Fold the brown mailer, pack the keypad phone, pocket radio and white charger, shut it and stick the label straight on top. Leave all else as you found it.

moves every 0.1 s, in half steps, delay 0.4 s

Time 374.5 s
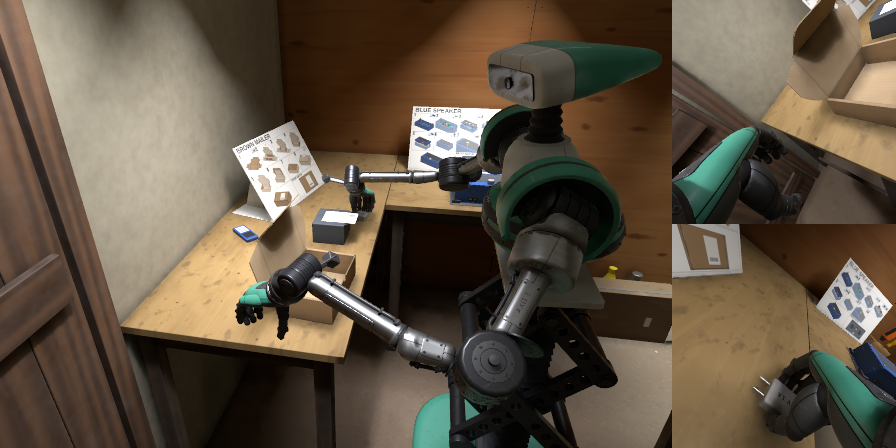C528 R516689628502600505536495593039t516515625i521571625m504568625r487567622l473562609e590634584 L463656432493600506574509433059t515490624i521416625m504416625r487416622l472414609e555627372

R500434500t501518497i499494498m500496499
R500432500t501517497i499492498r500497499
R500454500i499491498m500495499r500498499
R500482500
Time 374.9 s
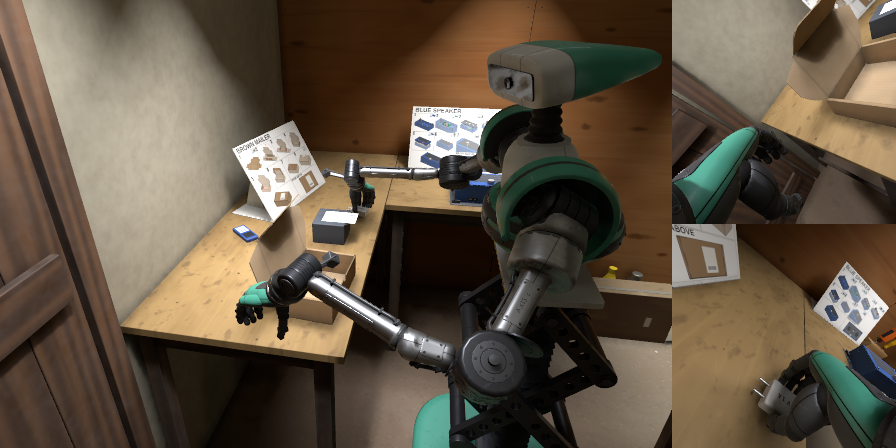C528 R516682628502600505536495593038t515516625i521568626m504568625r487567622l473560609e591633586 L463656432493600506574509433059t515490624i521416625m504416625r487416622l472414609e555627372

hold
Ri500491498
R500498500
R499494490500488500500
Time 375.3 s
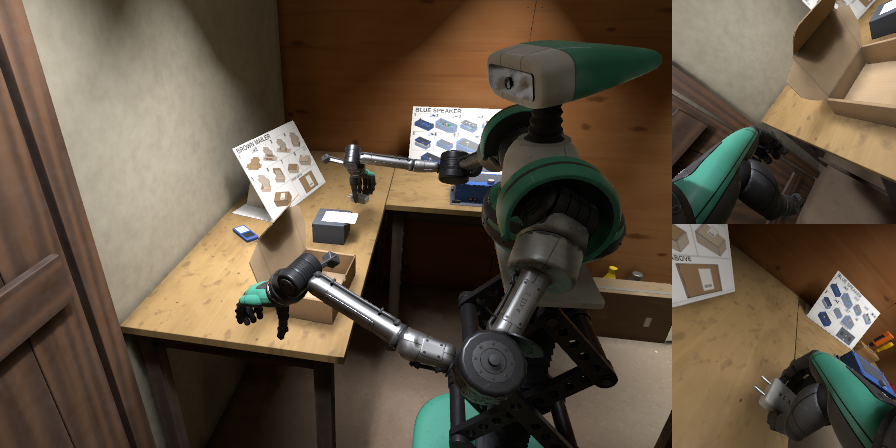C528 R516671628502600505536495593035t516518624i521569625m504568625r487566621l473564609e591630588 L463656432493600506574509433059t515490624i521416625m504416625r487416622l472414609e555627372

R499488477500472500500e530492516
R500484470500464500500
R502482471500464500500
R500482470500462500500
R500482470498462499500
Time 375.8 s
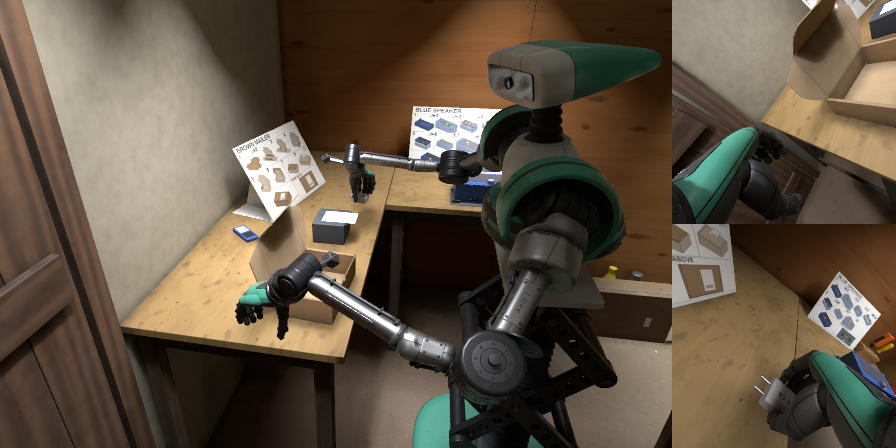C528 R516670627502600505533495594035t516518624i521569625m504568625r487566621l473564609e592630588 L463656432493600506574509433059t515490624i521416625m504416625r487416622l472414609e555627372

R500484470498464499500
R499484472499464502500
R497482471499462502500
R498482470498462499500
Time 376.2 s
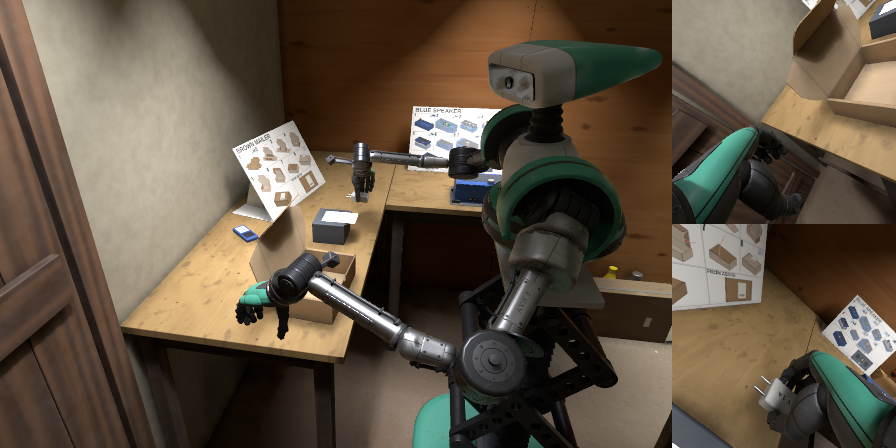C528 R516667621500600506506494600035t516518624i521569625m504568625r487566621l473564609e600628592 L463656432493600506574509433059t515490624i521416625m504416625r487416622l472414609e555627372

R499484468498464499500
R499486468500464500500t499516497
R499484468500464500500
R499486468500464500500e525466516
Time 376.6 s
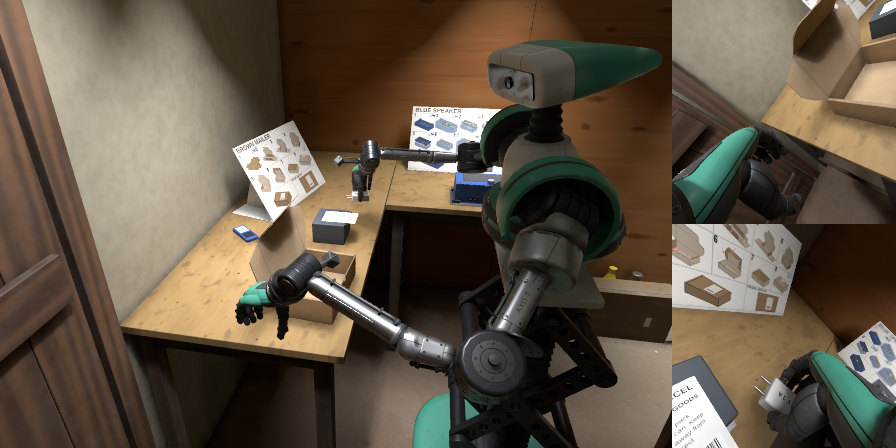C528 R516663615499600505479495598035t516518624i521569625m504568625r487566621l473564609e607624596 L463656432493600506574509433059t515490624i521416625m504416625r487416622l472414609e555627372

R497486467497462501500
R497490464497462501500
R496490461500464500500
R497492460500464500500
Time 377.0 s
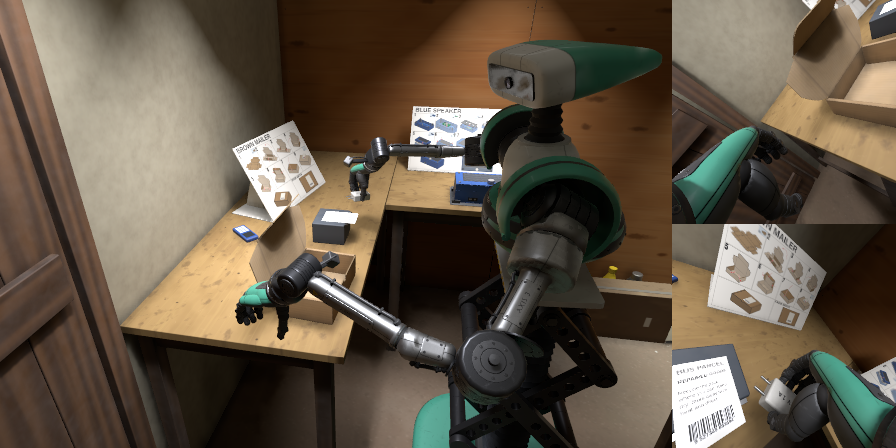C528 R515660609498600505456494590035t516518624i521569625m504568625r487567621l473564609e613619598 L463656432493600506574509433059t515490624i521416625m504416625r487416622l472414609e555627372

R497492460497462501500
R496494457497462501500
R493498453500464500500
R493500451500464500500
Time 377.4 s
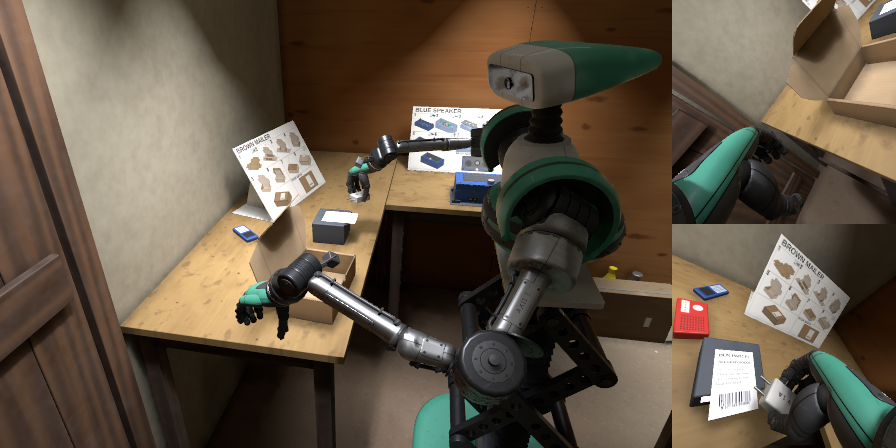C528 R515658600496600504431495572035t515518624i521569625m504568625r487567621l473564609e617613601 L463656432493600506574509433059t515490624i521416625m504416625r487416622l472414609e555627372

R493502446500462500500
R493504446500464500500
R491504445497464501500
R491504445497462501500
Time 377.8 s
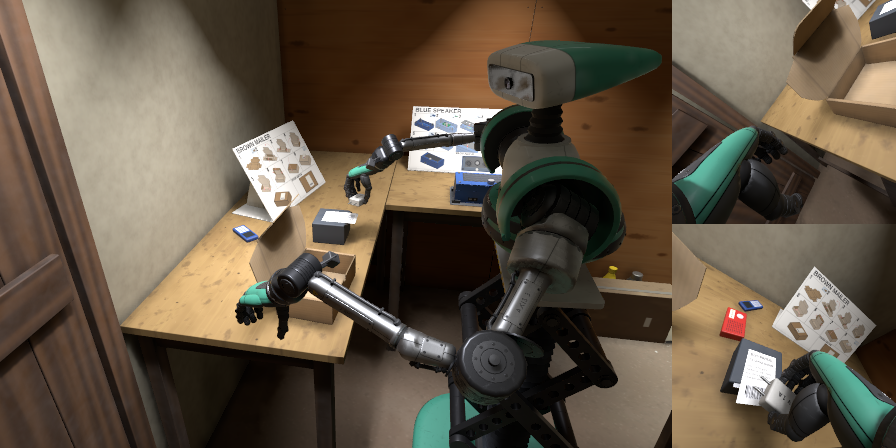C528 R513657590496600503414495550035t515518624i521569625m504568625r487567621l473564609e619609602 L463656432493600506574509433059t515490624i521416625m504416625r487416622l472414609e555627372

R491504445500462500500
R491504445500464500500
R492506443497464501500
R492504443497464501500
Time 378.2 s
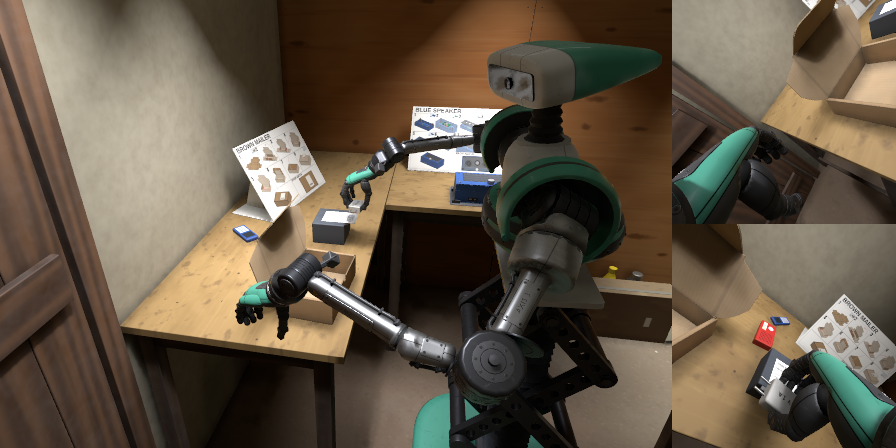C528 R512658579495600501403495524035t515518624i521569625m504568625r487567621l473564609e618611602 L463656432493600506574509433059t515490624i521416625m504416625r487416622l472414609e555627372

R491504445500462500500
R491504445500462500500
R491506445499464502500
R493506446499464502500
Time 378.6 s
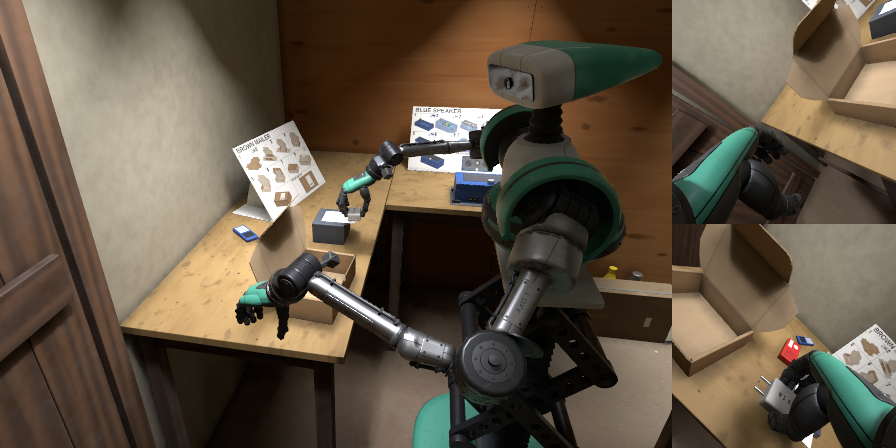C528 R510659567495600500400495497035t515518624i521569625m504568625r487567621l473564609e615615600 L463656432493600506574509433059t515490624i521416625m504416625r487416622l472414609e555627372

R495502463500476500500
R499500486498490499500
R501500498
hold
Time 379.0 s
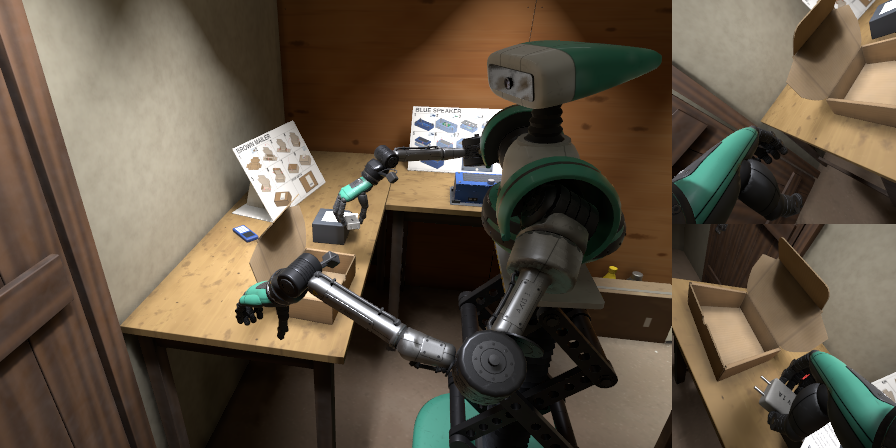C528 R508660555495600499405495469035t515518624i521569625m504568625r487567621l473564609e610621598 L463656432493600505574509433059t515490624i521416625m504416625r487416622l472414609e555627372

hold
R500498500m500495498r500499500
B500499502
B499497508
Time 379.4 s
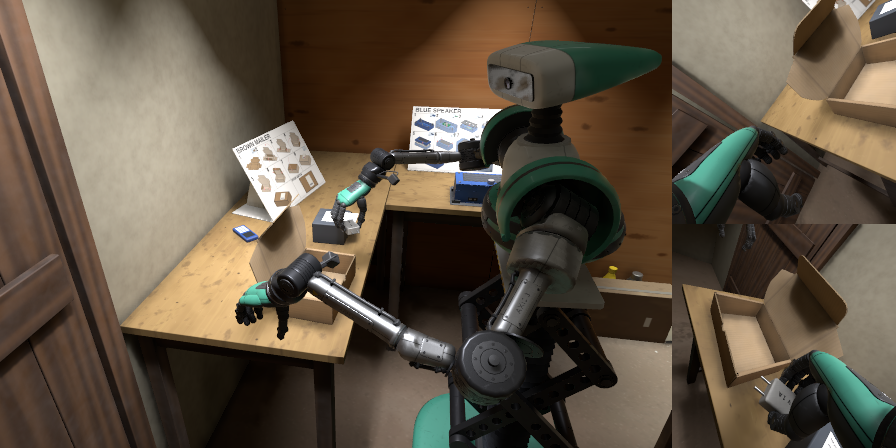C528 R507660550495600497409494459035t515518624i521569625m504568625r487567621l473564609e607623596 L463656432493600506574509433059t515490624i521416625m504416625r487416622l472414609e555627372

B498492518
B497487529
B496483539
B496479548
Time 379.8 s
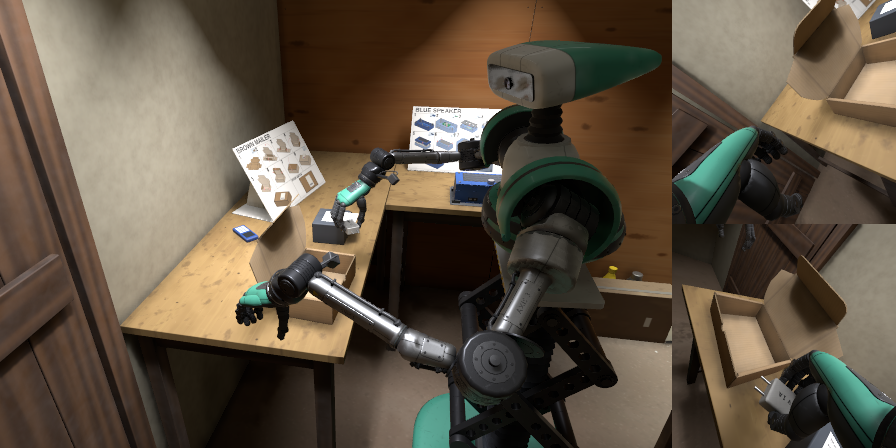C528 R507660549495600497409494458035t515518624i521569625m504568625r487567621l473564609e607623597 L463656431493600506574509433059t515490624i521416625m504416625r487416622l472414609e555627372

B495475557
B495471565
B494469571
B494467575
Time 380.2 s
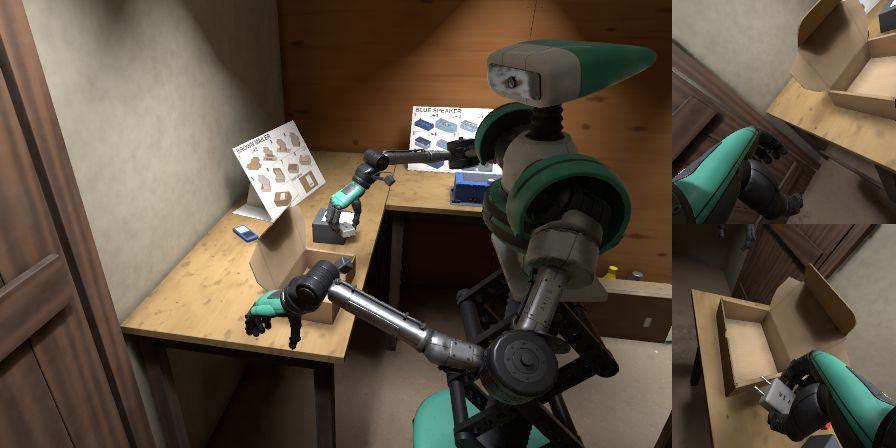C528 R503660545495600497414494450035t515518624i521569625m504568625r487567622l473564609e599623600 L471656423493600505580509441059t515490624i521416625m504416625r487416622l472414609e566627373

B494466579
B494464581
B494464580
B494465579
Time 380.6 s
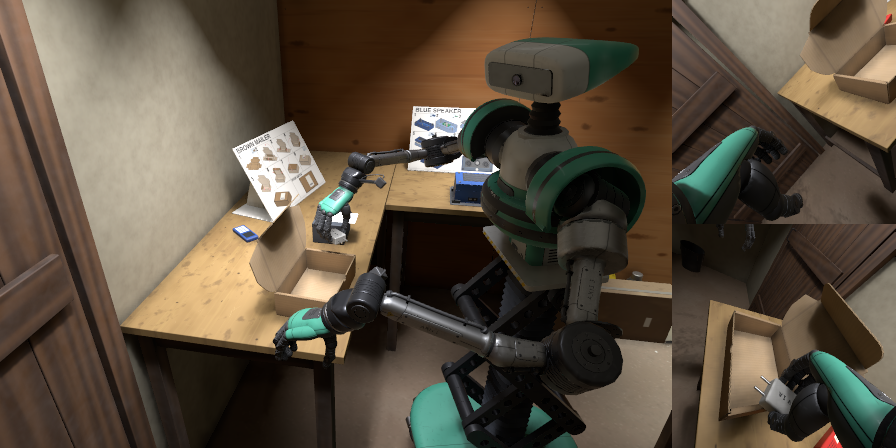C528 R495660533496600496425494434035t515518624i521569625m504568625r487567622l473564609e580623607 L488656408492600503590509458059t515490624i521416625m504416625r487416622l472414609e590627377

B494467576
B494469571
B494472565
B495475558
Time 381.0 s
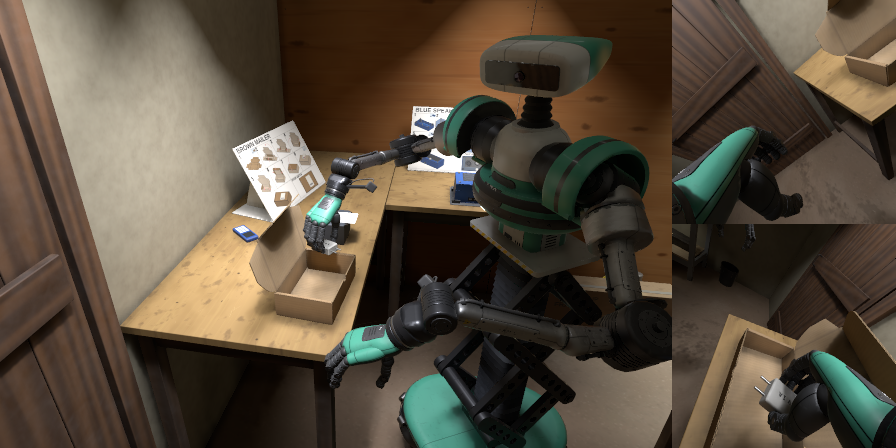C528 R490660519497600495443494418035t515518624i521569625m504568625r487567622l473564609e555623610 L513656395491600501598509480059t515490624i521416625m504416625r487416622l472414609e618627389

B496478550
B496482541
B497487530
B498492519
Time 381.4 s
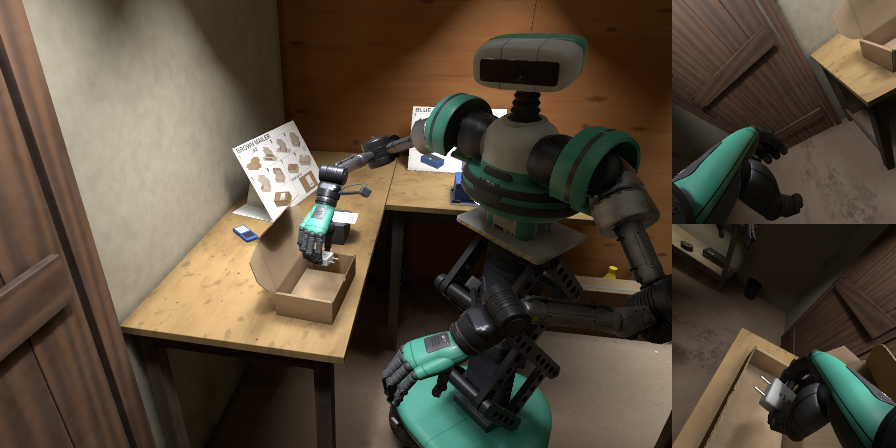C528 R488660505498600495461494408035t515518624i521569625m504568625r487567622l473564609e532623607 L536656388491600499600509501059t515490624i521416625m504416625r487416622l472414609e641627405

B499496509
hold
hold
hold
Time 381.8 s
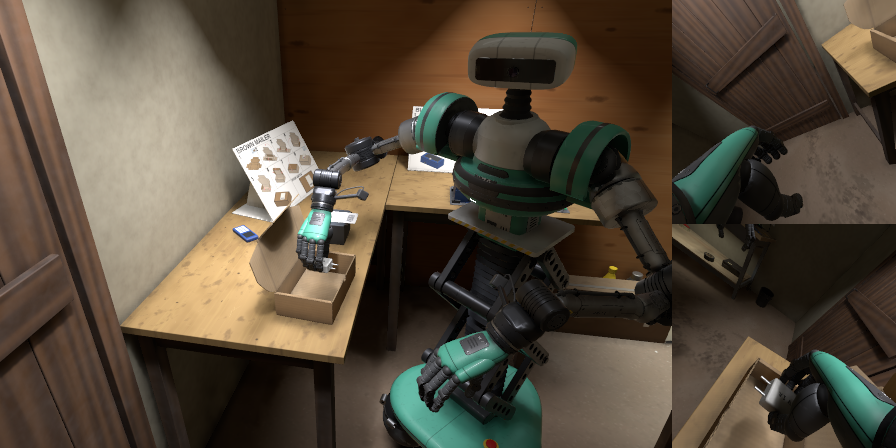C528 R488660498499600494471494404035t515518624i521569625m504568625r487567622l473564609e519623604 L548656387491600498599509511059t515490624i521416625m504416625r487416622l472414609e653627417

hold
R472512496
R449528493502498501500
R458548493
R480562496
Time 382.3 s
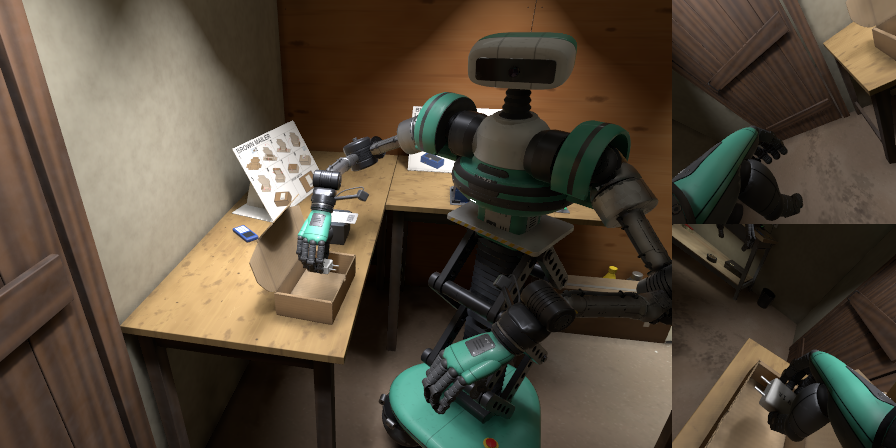C528 R488660496499600495473494404035t515518624i521569625m504568625r487567622l473564609e517623603 L550656387491600498599509513059t515490624i521416625m504416625r487416622l472414609e654627418

R494570499t501516498
R499570502
R501564503
R502558501
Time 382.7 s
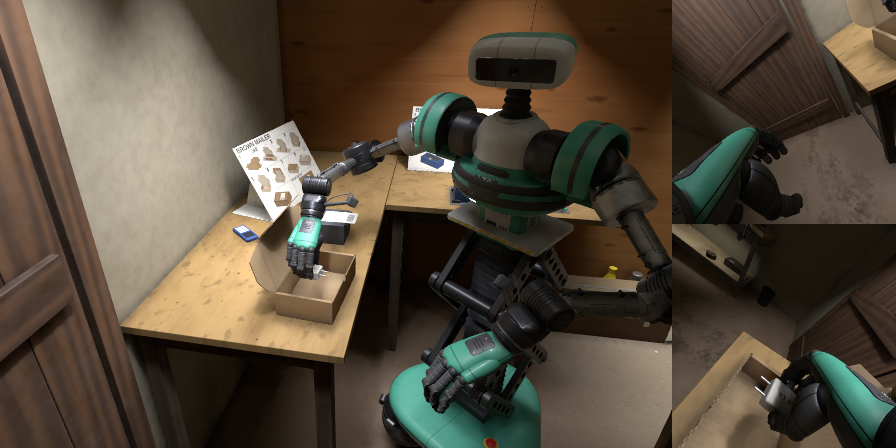C528 R481666495499600495473495404035t515518624i521569625m504568625r487567622l473564609e517626599 L549656387491600498599509513059t515490624i521416625m504416625r487416622l472414609e654627418

R500544500
R500532500
R500516500
hold
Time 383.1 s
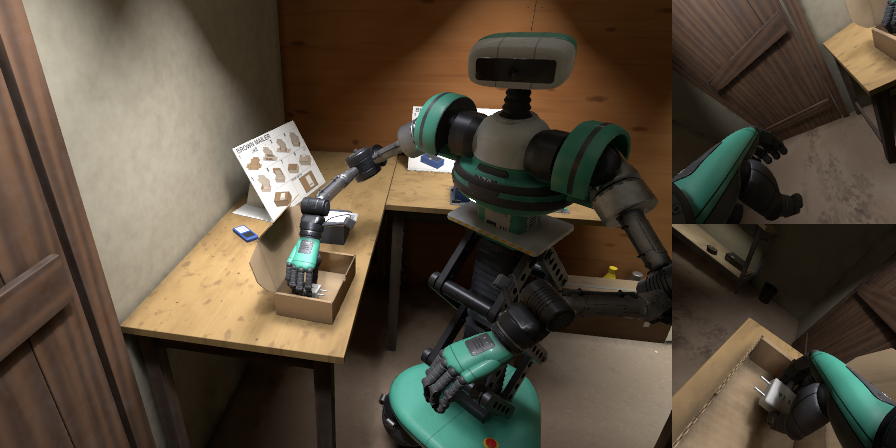C528 R480679495499600495473495404035t515518625i521569625m504568625r487567622l473564609e519631598 L550656387491600498599509513059t515490624i521416625m504416625r487416622l472414609e654627418

hold
hold
Rt500508499i500496499m500497499
Rt500501500i500500501m500500501r500500501
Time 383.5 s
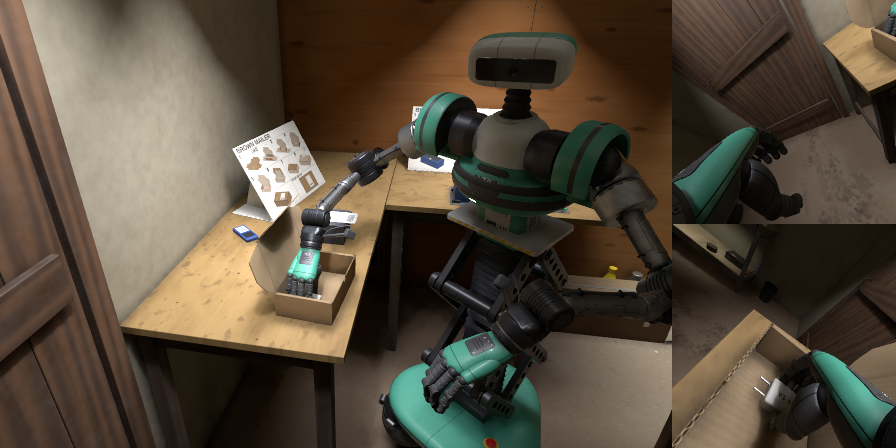C528 R480688495498600495473495404035t515518625i521568625m504567625r487567621l473564609e521633597 L550656387491600498599509513059t515490624i521416625m504416625r487416622l472414609e654627418

Rt500499500i500501500m500501500r500501500l500501500
Rt500498500i500502500m500502500r500502500l500502500
Ri500502499m500502499r500503499l500503500
Rt500497500i500503500m500503500r500504500l500504500
Rt500493499i500509500m500512500r500512500l500512500
Rt500487499i500513500m500515500r500516500l500518500
Rt500488499m500518500
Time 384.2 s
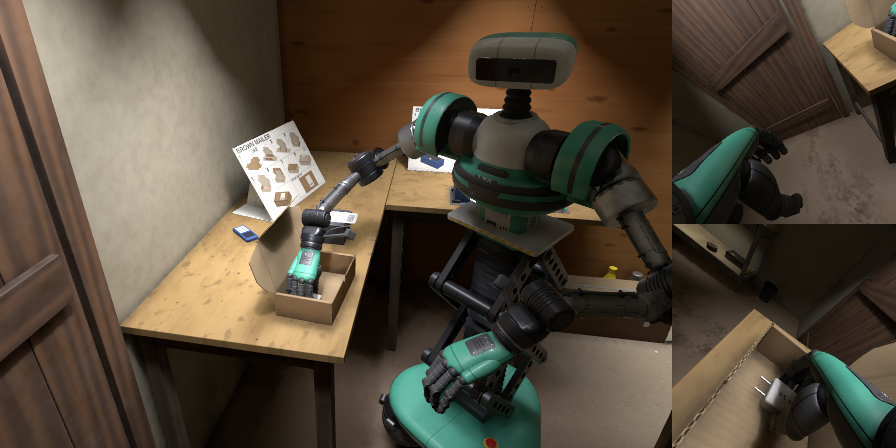C528 R480688495498600495473495404038t515516625i521570625m504569625r487568622l473565609e521633597 L550656387491600498599509513059t515490624i521416625m504416625r487416622l472414609e654627418

Rt500496500i500507500
Rt500502500m500505500l500503500
Rt500504500m501500500l500503500
R500496500t500503500m500498500
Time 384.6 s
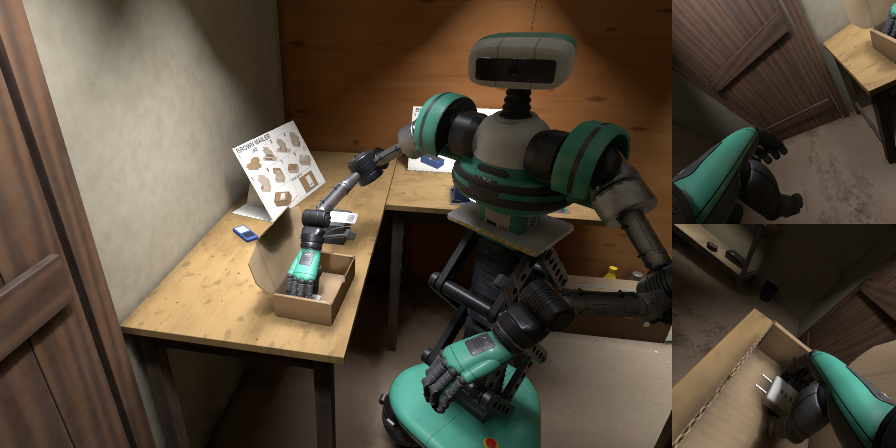C528 R480688495499600495473495404053t515510624i521578625m504578625r487579622l473577610e521633597 L550656387491600498599509513059t515490624i521416625m504416625r487416622l472414609e654627418

R500494500
R500482500m500498500
R500462500
R500442500
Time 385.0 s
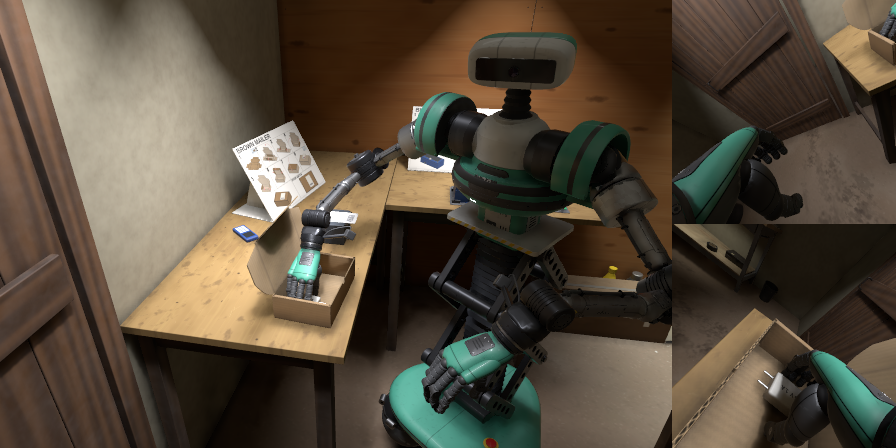C528 R480688495499600495473495404065t515506624i521585625m504588625r487586621l473587609e521633597 L549656387491600498599509513059t515490624i521416625m504416625r487416622l472414609e654627418

R500426500
R500422500
R501428498
R501448498
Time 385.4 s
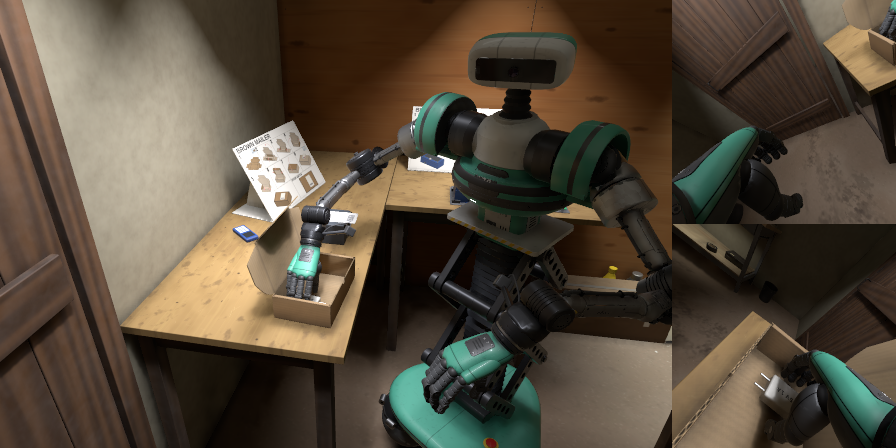C528 R479684495498600495473495404063t515508624i521585625m504586625r487586621l473588609e520632598 L549656387491600498599509513059t515490624i521416625m504416625r487416622l472414609e654627418

R500474500
hold
hold
hold
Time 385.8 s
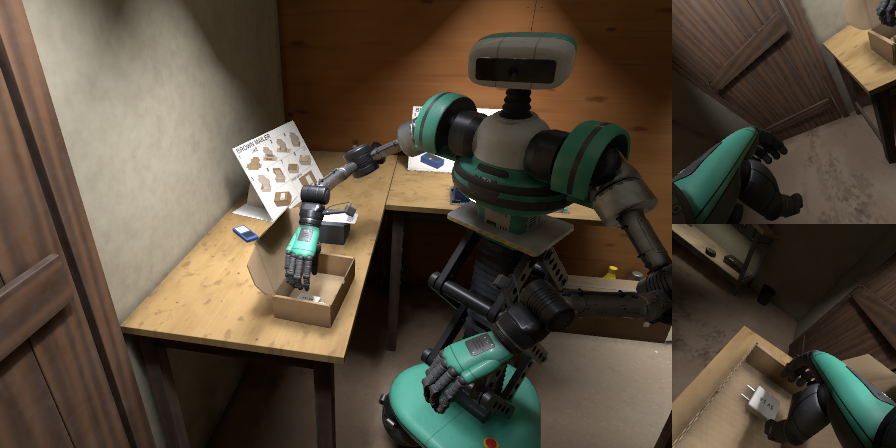C528 R480670495498600495473495404063t515508624i521585625m504586625r487586621l473588609e517627599 L550656387491600498599509513059t515490624i521416625m504416625r487416622l472414609e654627418

R511500542500498500500t500495500i500505500m500505500r500505500l500504499
R522498587500494500500t500490500i500511500m500511500r500511500l500508497
R526498603500494500500t500485500i500515500m500516500r501512500l499512495
R527498598498494499500t500485499i500514499m500515500r501512500l499511495
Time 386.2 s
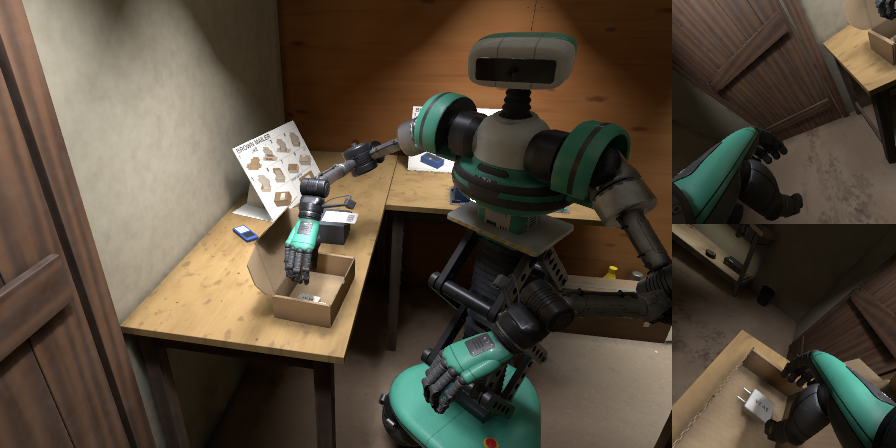C528 R480665495499600495473495404063t515508624i521585625m504586625r487586621l473588609e517626599 L549656387491600498599509513059t515490624i521416625m504416625r487416622l472414609e654627418

R527498589500492500500
R524498581501492498500i500504499r500507500l499506497e511312522
R522498582501494498500e524354506
R519496596501496498500e547400518
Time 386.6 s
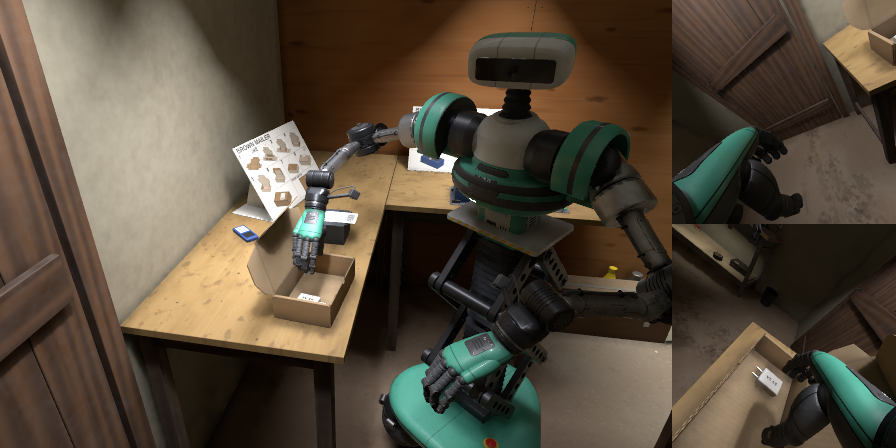C528 R484665512498600495476494403088t515496624i521599626m504599625r487597622l473595607e520614613 L549656387491600498599509513059t515490624i521416625m504416625r487416622l472414609e654627418

R524496611501496498500
R526496616500494500500
R529498615501492498500
R531500612501492498500
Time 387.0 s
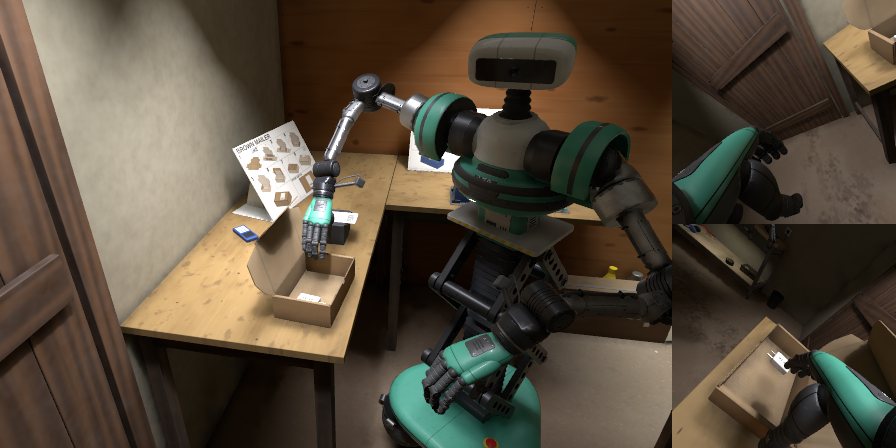C528 R489665530499600495482494402096t515489623i521604624m504605625r488605622l472603603e524578620 L550656386491600499599509513059t515490624i521416625m504416625r487416622l472414609e654627418

R529500611501492498500
R519500612501492498500e575504529
R505498609503492499500e562514524
R463500585503492499500e517534516
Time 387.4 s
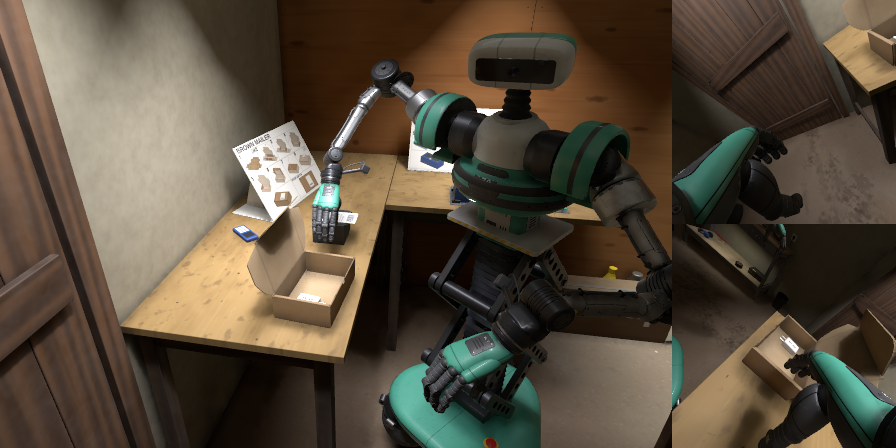C528 R495665554499600494486494401096t515489623i521605624m504605625r488605622l472603603e540568628 L550656387491600498599509513059t515490624i521416625m504416625r487416622l472414609e654627418

R420502552
R394502520502496496500
R385500502501496498500
R384500492
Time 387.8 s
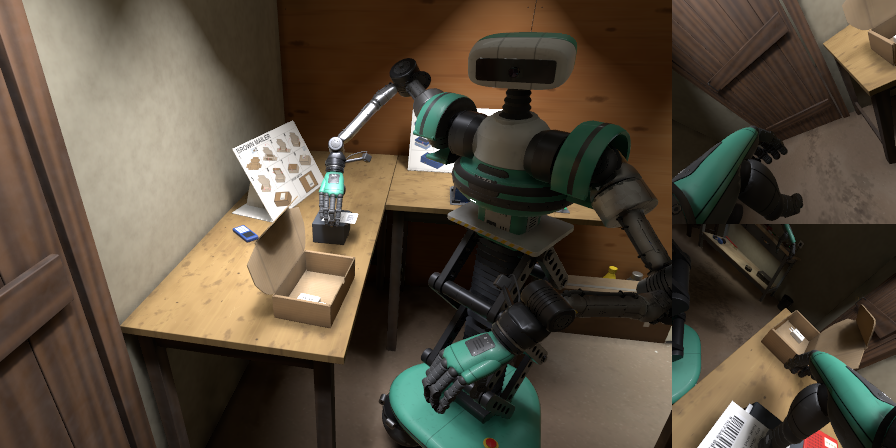C528 R497664577498600494491494401096t515489623i521605624m504605625r488605622l472603603e556569635 L550656387491600498599509513059t515490624i521416625m504416625r487416622l472414609e654627418

R387502491502498501500
R395520493
R408540494502498501500
R443556496
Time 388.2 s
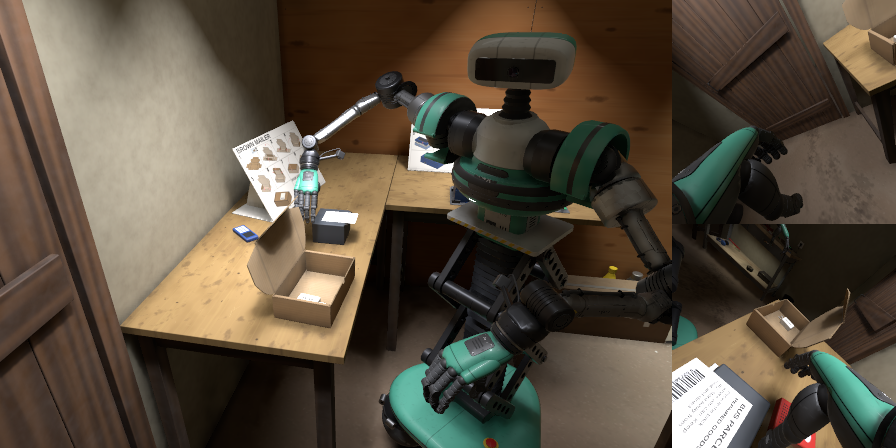C528 R474664581500600494494494400096t515489623i521605624m504605625r488605622l472603603e544578634 L549656387491600498599509513059t515490624i521416625m504416625r487416622l472414609e654627418

R479564498
R497544501
R504516502
hold
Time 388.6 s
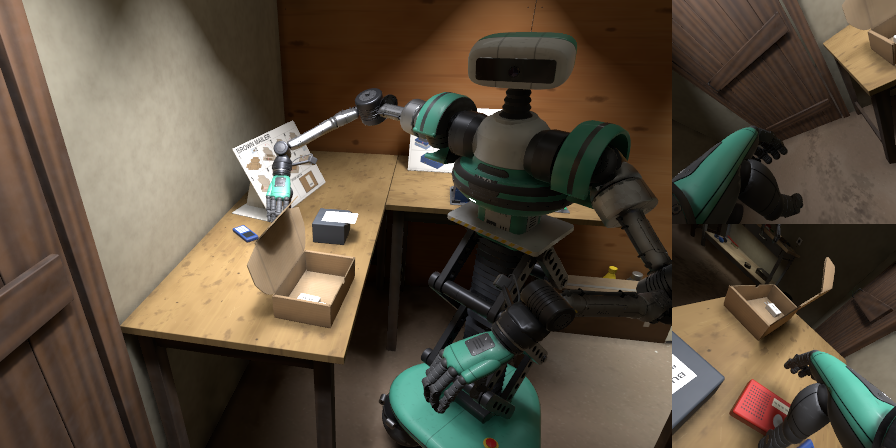C528 R453670579501600494495494400096t515489623i521605624m504605625r488605622l472603603e527590624 L549656387491600498599509513059t515490624i521416625m504416625r487416622l472414609e654627418

hold
hold
hold
hold
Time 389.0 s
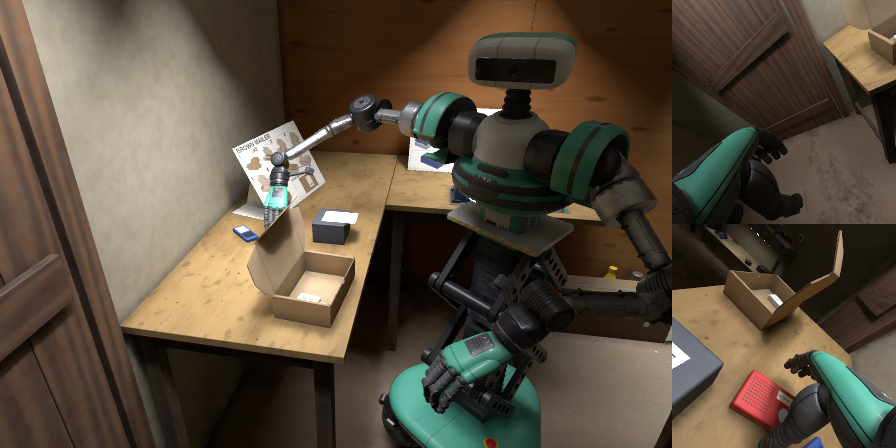C528 R452678579500600495495495400096t515489623i521605624m504605625r488605622l472603603e523594621 L550656387491600498599509513059t515490624i521416625m504416625r487416622l472414609e654627418

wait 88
R502516501t500509501i500492501m500495500r500495500l500496502
R505534503500502500500
R504542502t500508501i500493501m500495500r500495500
R502538501t500506500i500495500m500495500r500495500
R500528500t500506500i500495500m500495500r500495500
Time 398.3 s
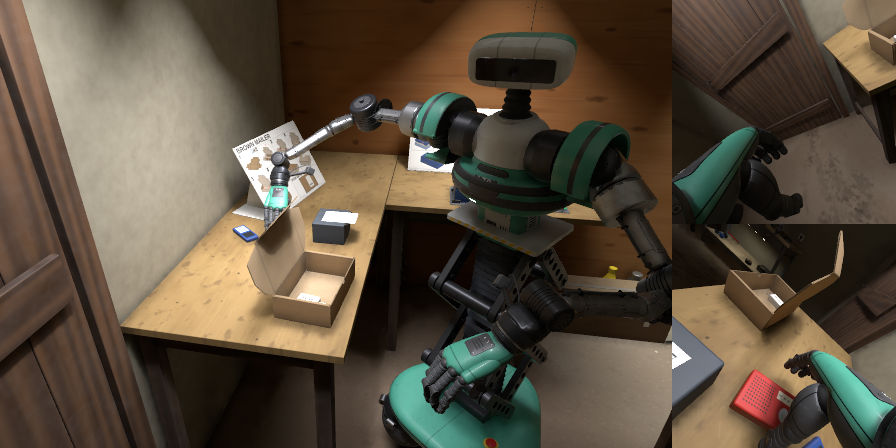C528 R452678579500600495495495400096t515489623i521605624m504605625r488605622l472603603e523594621 L549656387491600498599509513059t515490624i521416625m504416625r487416622l472414609e654627418

R502520501m500495500r500495500
R500510500t500506500i500496500m500495500r500495500l500504498
Rt500506500i500495500m500495500r500495500
Rm500495500r500495500
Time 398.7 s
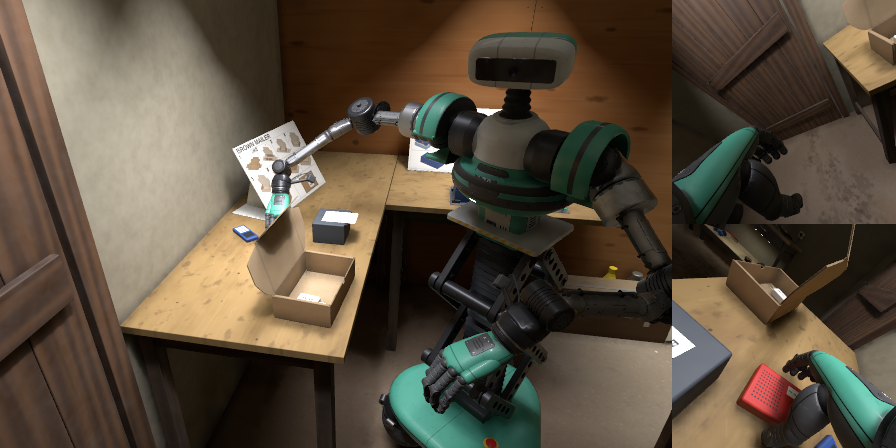C528 R453685579500600495494495400084t515498624i521596626m504599625r488599622l472599605e521596619 L549656387491600498599509513059t515490624i521416625m504416625r487416622l472414609e654627418

Rt500505500i500495500m500495500r500495500
Rt500504500i500501500m500495500r500495500
Rt500504500m500495500r500495500
Rt500499500m500495500r500495500
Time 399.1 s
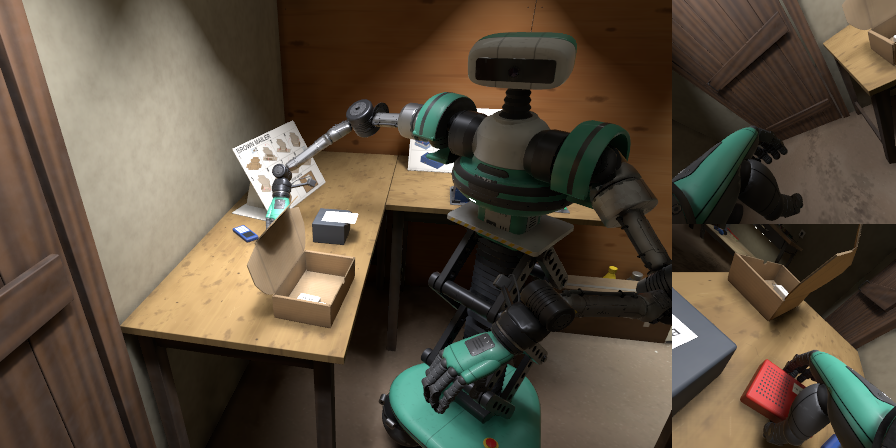C528 R453688579500600495494495400070t515506624i521590625m504593625r488593622l472602603e520598618 L549656387491600498599509513059t515490624i521416625m504416625r487416622l472414609e654627418

Rt500503500i500497500m500499500r500499500
Rt500510500i500494500m500499500r500499500
Rt500517499i500491500m500499500r500499500
Rm500498500
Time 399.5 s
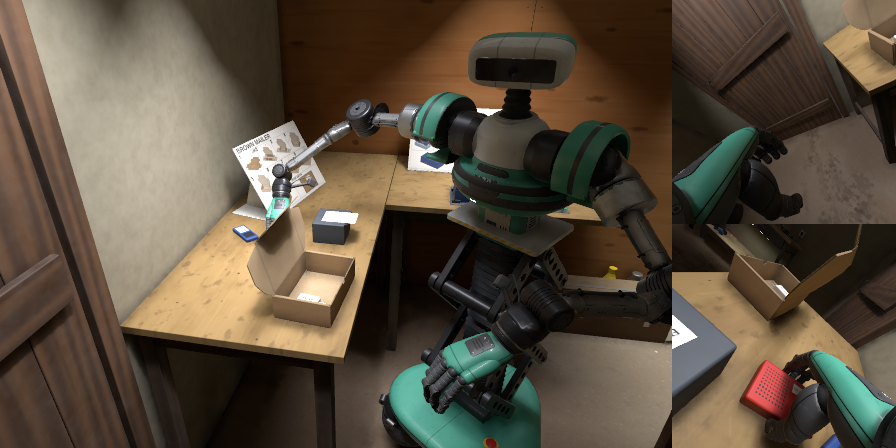C528 R453688579500600495494495400064t515509624i521589625m504588625r488588621l472603603e520598618 L549656387491600498599509513059t515490624i521416625m504416625r487416622l472414609e654627418

R502498501i500492500m500496500
R500486500
R500470500
R501452498
